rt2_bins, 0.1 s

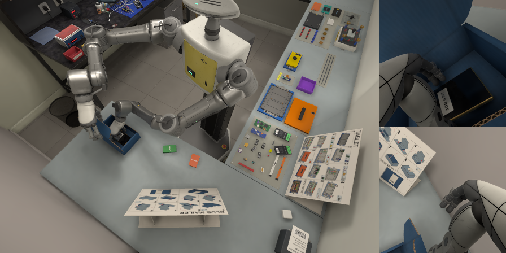R 661 -102 332, 0 1 -100, 63 78 1, 76, tips 11 5 134, 26 98 135, 7 97 135, -11 43 72. L 613 -214 18, 1 1 -100, -98 -22 -1, 81, tips 11 -2 134, 26 -99 135, 7 -99 135, -11 -43 70. Base. Camera 635 484 1092, -33 -36 -87, -74 68 0

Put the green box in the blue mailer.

0 128 128 128 128 128 128 66 128 128 128 128 128 128 128 128 128 128 128 128 128 128 136 128 128 128 58 128 128 128 128 128 128 128 128 128 128 128 128 128 128 128
